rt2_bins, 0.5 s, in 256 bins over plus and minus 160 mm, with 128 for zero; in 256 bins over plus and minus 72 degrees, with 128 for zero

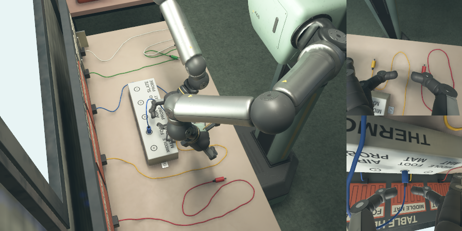R 563 56 100, 81 17 -56, -23 97 -4, 26, tips 0 -23 129, 23 102 130, 0 21 131, -23 104 128. L 412 242 150, -53 -9 -84, -2 100 -9, 25, tips 0 22 129, 23 -103 129, 0 -21 131, -23 -103 129. Base. Camera 730 797 1225, -18 -54 -82, -95 32 -1

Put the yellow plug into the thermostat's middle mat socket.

0 92 97 167 129 129 128 204 128 128 128 128 127 129 128 126 128 128 128 128 128 127 128 128 128 128 205 128 128 128 128 128 128 128 128 128 128 128 128 128 128 128
